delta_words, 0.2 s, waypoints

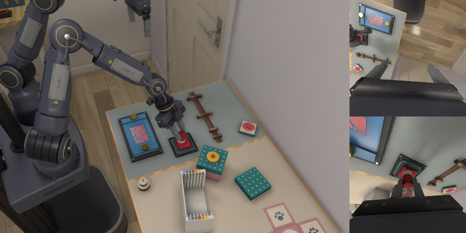R 23 884 680, 40 88 -27, 57 0 82, 26. L -131 616 982, 0 100 0, -54 0 84, 110. Base. Camera 1794, 0 76 66, 100 0 0

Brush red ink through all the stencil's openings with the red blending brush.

R right 1 down 2 near 10 tipaway 0 close 26 L right 0 tipaway 0 B500500500
